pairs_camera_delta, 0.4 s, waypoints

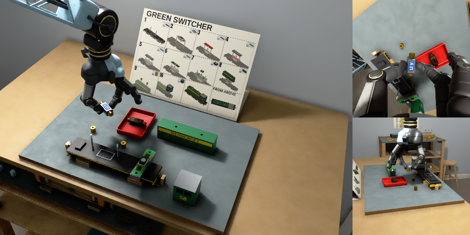R -213 -38 1126, -5 75 66, 80 -37 47, 19, tips 0 -21 176, 30 94 176, 0 21 178, -30 97 176. Camera 857, 5 -75 -66

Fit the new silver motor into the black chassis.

position x=+4 y=+8 z=-38 rotation rx=-2.5 ry=+35.3 rz=+31.2 grip=-15 thumb thumb_x=+0 thumb_y=+8 thumb_z=-3 index index_x=+0 index_y=+0 index_z=+0 middle middle_x=+0 middle_y=-10 middle_z=-3 ring ring_x=+0 ring_y=-2 ring_z=+1
